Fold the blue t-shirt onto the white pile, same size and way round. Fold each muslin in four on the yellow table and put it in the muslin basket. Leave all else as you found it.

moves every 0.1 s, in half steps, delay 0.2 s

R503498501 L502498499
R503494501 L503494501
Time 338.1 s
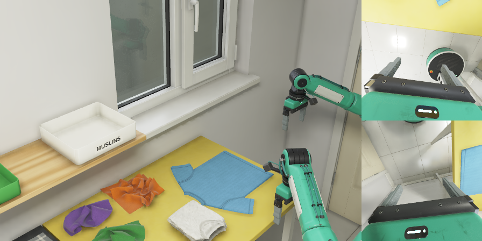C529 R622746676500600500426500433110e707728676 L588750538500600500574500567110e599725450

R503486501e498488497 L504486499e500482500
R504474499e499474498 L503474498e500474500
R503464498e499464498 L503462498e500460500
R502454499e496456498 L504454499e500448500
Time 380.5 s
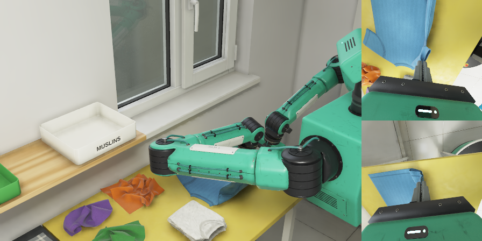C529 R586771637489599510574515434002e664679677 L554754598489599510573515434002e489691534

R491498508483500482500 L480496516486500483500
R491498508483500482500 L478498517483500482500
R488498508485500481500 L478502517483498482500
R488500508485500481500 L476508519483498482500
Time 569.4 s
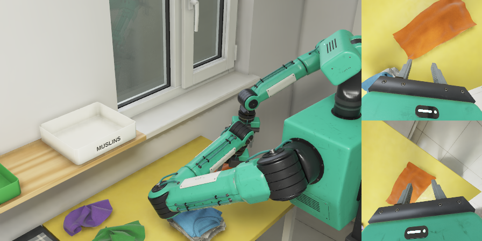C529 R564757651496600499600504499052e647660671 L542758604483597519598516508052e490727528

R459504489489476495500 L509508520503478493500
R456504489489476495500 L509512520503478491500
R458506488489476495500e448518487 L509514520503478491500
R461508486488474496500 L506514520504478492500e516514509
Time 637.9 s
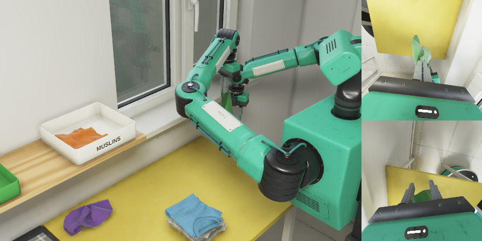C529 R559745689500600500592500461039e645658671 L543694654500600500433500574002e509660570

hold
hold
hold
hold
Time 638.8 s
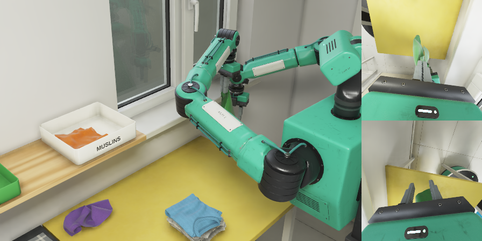C529 R559745689500600500592500461039e645658671 L543694654500600500433500574002e509660570

L490490500500522500500
L490488500500524500500
L490488500500526500500
L490490500500528500500
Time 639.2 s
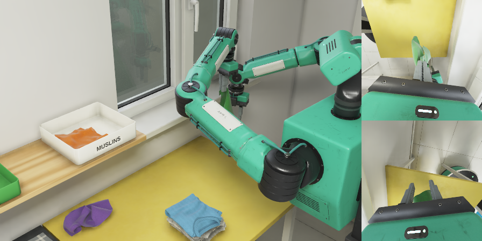C529 R559745689500600500592500461039e645658671 L541692655500600499444501583002e509660570

L490490500500530500500
L488490501500530500500
L488490501500530500500
L489490502500532500500
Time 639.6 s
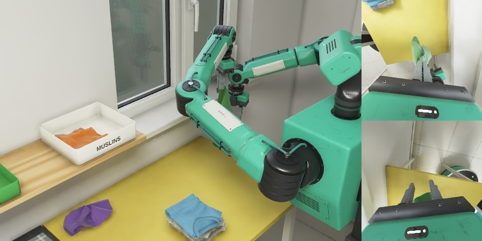C529 R559745689500600500592500461039e645658671 L539690655500600499463501593002e509659570

L489492502500534500500e508492504
L489494502500534500500e507492503
L488494501500534500500
L488494501500534500500
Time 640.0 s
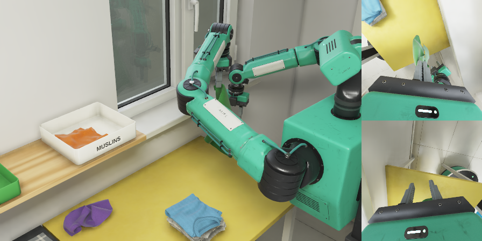C529 R559745689500600500592500461039e645658671 L537689657500600499487501599002e510658570

L489496502500534500500
L491498504500534500500
L491498504500534500500
L491498501500534500500
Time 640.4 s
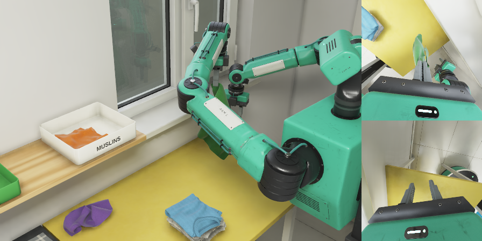C529 R558745689500600500592500461039e645658671 L534688658500600500513500599002e511657571

L491498501500534500500
L491498504500534500500
L491498504500534500500
L492500503500532500500
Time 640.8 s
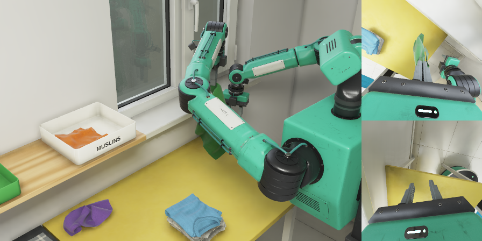C529 R559745689500600500592500461039e645658671 L532688659500600500539500592002e511657571

L492500503500530500500
L491500501500530500500
L491500501500530500500e509492503
L494502502500528500500e511492505
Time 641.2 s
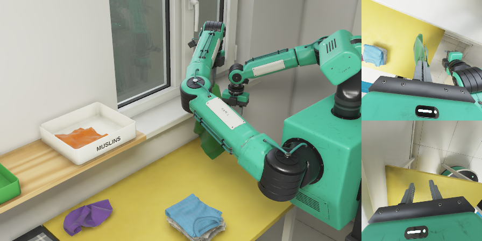C529 R559745689500600500592500461039e645658671 L530689661500600500560500580002e513657572

L494500502501526502500
L494502502501526502500
L494502502500524500500
L496502501500520500500
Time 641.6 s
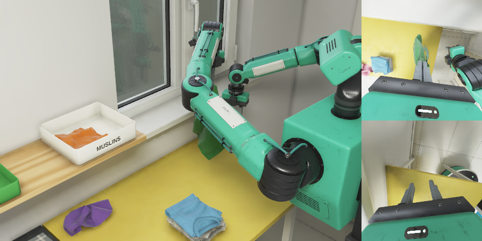C529 R559745689500600500592500461039e645658671 L528689662500600500576500565002e514656573

L497504499500518500500
L499514496500514500500
L502524489500510500500
L504532485500508500500
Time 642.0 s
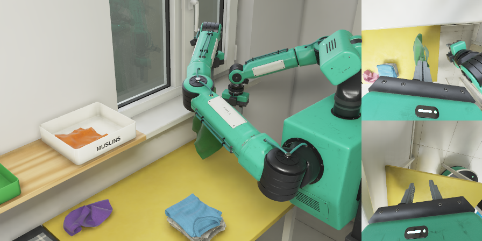C529 R559745689500600500592500461039e645658671 L527690663500600500586500552002e514657573

L503536483500508500500
L505538482500508500500
L506540481499508498500
L508540480500506500500
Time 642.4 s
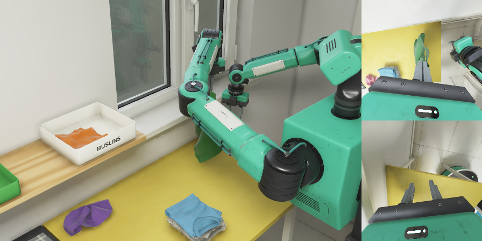C529 R558745689500600500592500461039e645658671 L528697661499600500589501546002e510661572

L510540479503506501500
L507542475
L508544473503502501500e477524484
L511544473506500501500
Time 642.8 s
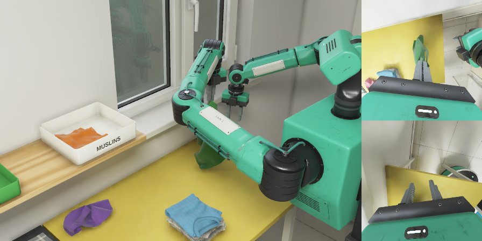C529 R559745689500600500592500461039e645658671 L530707658499600501591501541002e505668569

L514544471506500501500
L513546469506500501500
L513546467504500502500
L513546467505500504500
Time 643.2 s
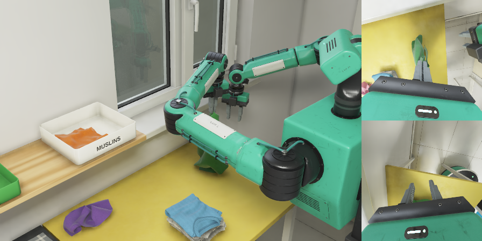C529 R559745688500600500592500461039e645658671 L532717653498600504591500541002e499673564

L514546464507500503500
L516546463
L516548463504500502500e484526480
L515546465506502501500e484520480
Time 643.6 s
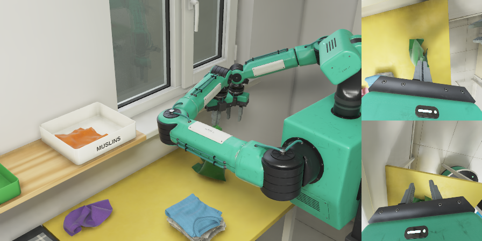C529 R559745689500600500592500461039e645658671 L535727646495600508591501541002e494680559

L514546464506502501500e485528479
L516546460e488532479
L516546460504500502500e489530481
L517544461504500502500e489528481
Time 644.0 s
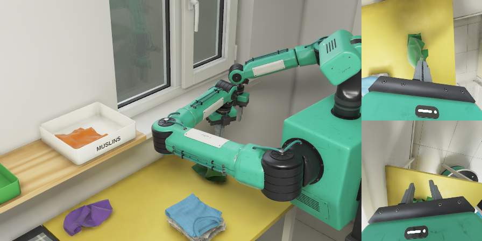C529 R559745689500600500592500461039e645658671 L538738638494599512591500541002e490686554

L516544460504500502500e488526479
L516542460506500501500
L516540460
L517538461503500501500
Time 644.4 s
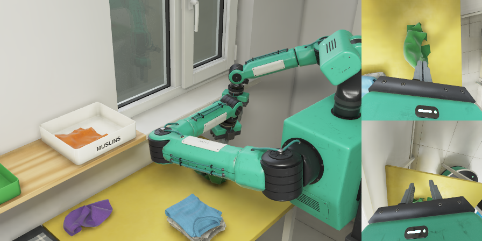C529 R558745689500600500592500461039e645658671 L542749630493599515591501541002e488692549

L518540459504502502500
L518538459504502502500
L516534460504500502500
L517532461
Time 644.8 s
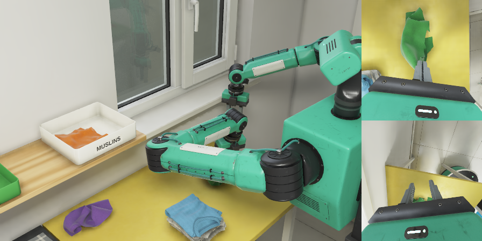C529 R559745689500600500592500461039e645658671 L545758622491598518591500541002e486697545

L517532461503500501500
L516530460506500501500e496518483
L516528460
L516526463503500501500
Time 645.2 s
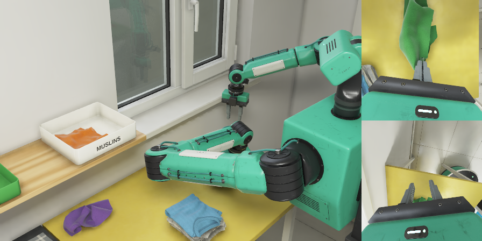C529 R559745688500600500592500461039e645658671 L549766614490597520591501541002e485703541

L515524465
L515522465501502502500
L515520468504500502500
L513518469
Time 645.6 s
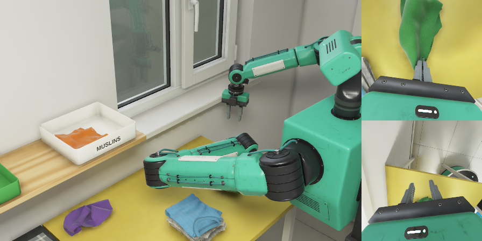C529 R558745688500600500592500461039e645658671 L552772606490597523591500541002e484707538

L511516473
L506510484
L503502493
hold
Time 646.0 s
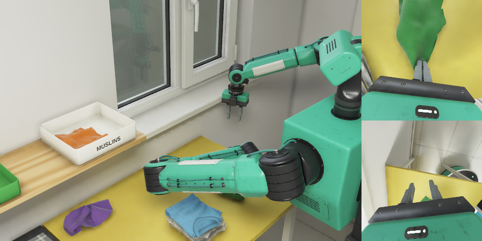C529 R558745688500600500592500461039e645658671 L555776600489596525591500541002e485711535

hold
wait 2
R497500488500496500505
R490504478500490500500
R486508469500484500497
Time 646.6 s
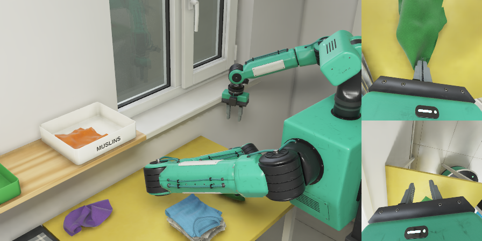C529 R558745688500600500592500461039e645658671 L555777599489596524591500541002e485711535

R482510464500482500500
R481514458500480500500
R479518451500476500500e471508496
R478520450500472500500e467504494
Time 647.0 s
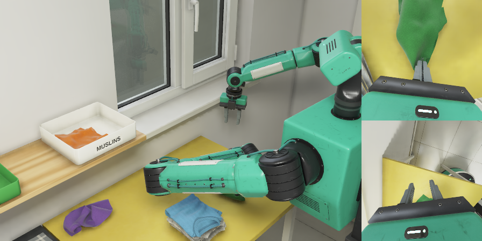C529 R555747683500600500596500471042e642659670 L555777599489596524591500541002e485711535

R475520447500472500500
R474522445500472500500
R476524444501470502500
R475528442501472502500
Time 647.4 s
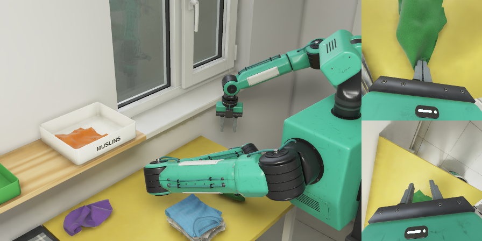C529 R550752672500600499600500491042e636660669 L555777599489596524591500541002e485711535

R476528444500476500500e459516489
R477530445500476500500e458514488
R479530449500478500500
R482528452500480500500
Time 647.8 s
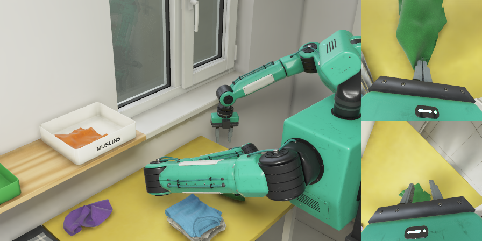C529 R544758660500600500599500512042e629664668 L555777599489596524591500541002e485711535

R483526454500480500500
R484526460500482500500
R486522466500486500500
R491518472501488502500
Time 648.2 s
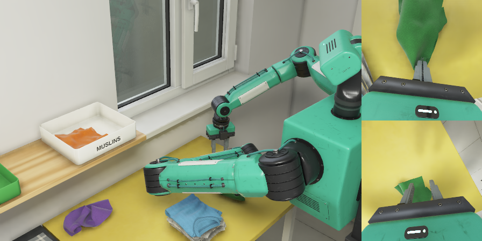C529 R540765650500600500596500528042e621668665 L555777599489596524591500541002e485711535

R494512480501490502500
R498506487
hold
hold
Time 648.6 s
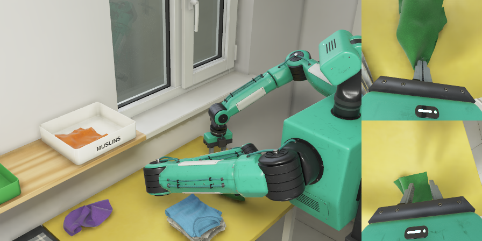C529 R537769644500600500593500537042e617671664 L555777599489596524591500541002e485711535

hold
hold
hold
R503500501
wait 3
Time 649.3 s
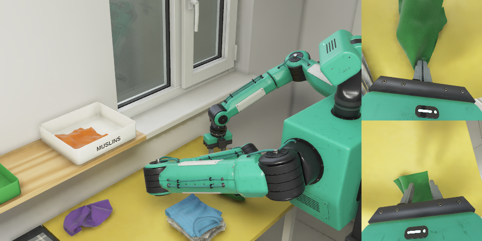C529 R537770643500600500593500538042e617671664 L555777599489596524591500541002e485711535

R500504500
R500510500500498500500e489506495
R500516500 Le498496501
R498518501500498500500
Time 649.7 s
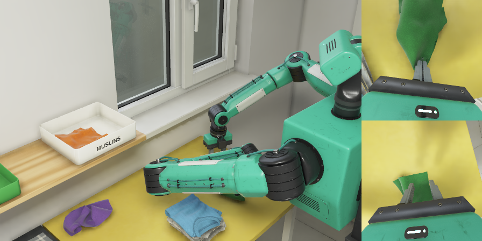C529 R537771644500600500593500538042e617671664 L555777599489596524591500541002e485711535

R501524502
R501528502500498500500
R499524503
R500522500500498500500
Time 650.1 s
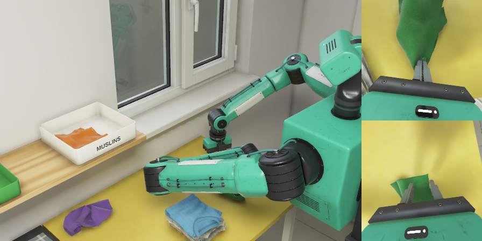C529 R537776644500600500592500539042e615673663 L555777599489596524591500541002e485711535

R500516500
R500512500501498502500
hold
R502500499500500500500
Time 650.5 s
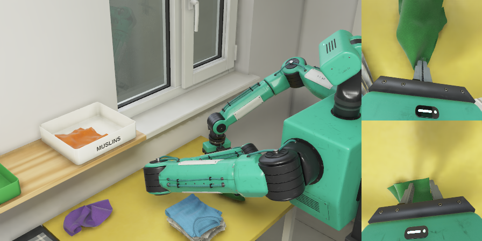C529 R537781645500600500591500541042e615677663 L555777599489596524591500541002e485711535

R502498499
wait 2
R501500497
R501504497
R502506499
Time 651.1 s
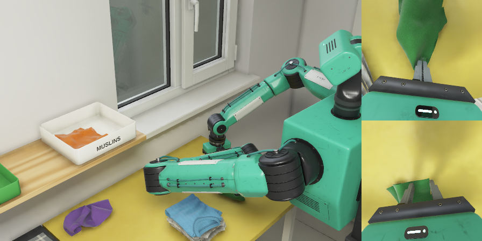C529 R537781645500600500591500541042e615678663 L555777599489596524591500541002e485711535

R502504499
hold
R502500499
hold
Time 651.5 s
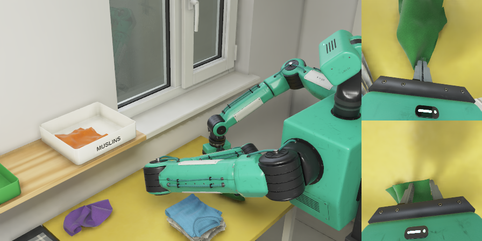C529 R537783645500600500591500541042e614679662 L555777599489596524591500541002e485711535

hold
R502502499
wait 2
R502502499500500500497
hold
R502502499500500500497
hold
R502502499500500500497
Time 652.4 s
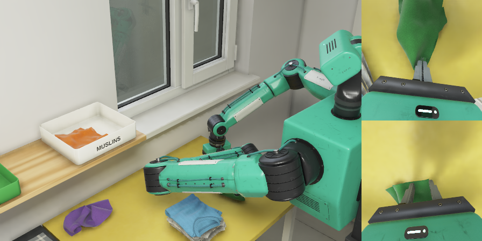C529 R537783645500600500591500541039e614679662 L555777599489596524591500541002e485711535

hold
R502502499500500500497
hold
R502502499500500500497
